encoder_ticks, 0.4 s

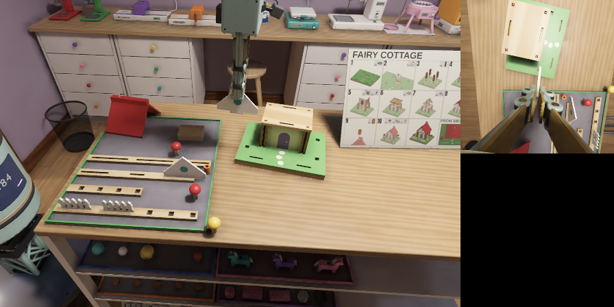R joints -12 35 96 0 50 19, 795 160 209, -3 -1 -100, -12 -99 1, 4. Torso joints 50. Camera 806 -521 578, -3 75 -66, 100 6 2
1913,2446,3146,2046,2620,2263,4,50

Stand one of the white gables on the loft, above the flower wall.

1893,2523,2955,2050,2717,2312,0,50
